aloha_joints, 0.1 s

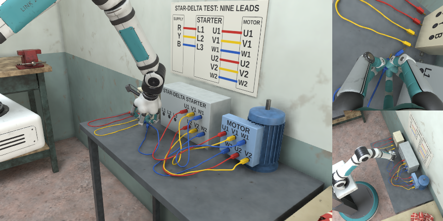R joints 2 47 100 -124 -35 171, 650 98 62, 20 46 -86, 77 -62 -15, 7, tips 0 -12 140, 6 -3 137, 6 8 139, -4 13 141, -11 -9 141. Torso joints 718. Base. Camera -56 -674 493, 69 63 -35, 68 -74 0
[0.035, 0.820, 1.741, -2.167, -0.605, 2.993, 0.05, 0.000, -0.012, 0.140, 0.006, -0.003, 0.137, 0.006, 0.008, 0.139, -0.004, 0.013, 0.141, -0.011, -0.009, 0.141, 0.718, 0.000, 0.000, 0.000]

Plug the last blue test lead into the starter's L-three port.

[0.035, 0.789, 1.811, -1.985, -0.511, 2.950, 0.00, 0.000, 0.001, 0.132, -0.009, 0.003, 0.125, -0.006, -0.009, 0.123, 0.005, -0.010, 0.123, 0.011, 0.005, 0.122, 0.718, 0.000, 0.000, 0.000]
